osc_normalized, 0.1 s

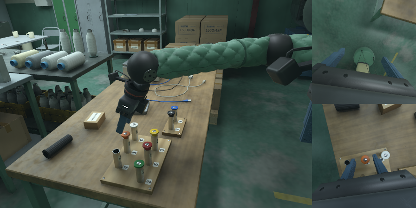R 1052 -87 126, 38 0 -93, 0 -100 0, 50. L 625 147 280, 0 0 -100, 0 -100 0, 110. Camera 776 435 497, 27 -85 -46, -96 -29 -3

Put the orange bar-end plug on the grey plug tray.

[0.000, -0.005, -0.034, 0.000, 0.000, 0.000, 0.19, 0.000, 0.001, 0.000, 0.000, 0.000, 0.000, -1.00]
